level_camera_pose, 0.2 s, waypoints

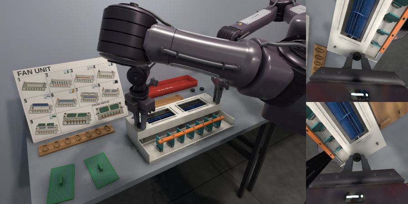R 300 470 833, 0 100 0, -2 0 100, 24. L -45 472 634, 0 100 0, 74 0 -67, 24. Base. Camera 569, 0 51 86, 100 -1 0
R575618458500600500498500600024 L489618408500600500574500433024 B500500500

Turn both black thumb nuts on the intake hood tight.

R574617458500600499543501590000 L489618409500600500536500407000
